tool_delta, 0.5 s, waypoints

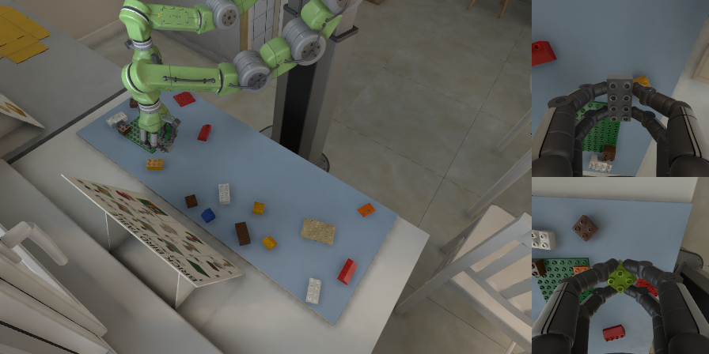R -357 817 986, 0 100 -1, 54 1 84, 4, tips 20 -9 145, 18 11 145, -18 10 146, -18 -11 146. L -282 827 717, 2 100 0, -45 0 -89, 24, tips 19 19 146, 18 -21 146, -18 -21 146, -18 20 146. Base. Camera 919, 5 81 58, 100 -6 0

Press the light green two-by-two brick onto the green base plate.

R499500500500500500496t497519490i501471484m502471483r502531482 L501500500500500500485t499470485i501545471m501544473r501459476 B497469431
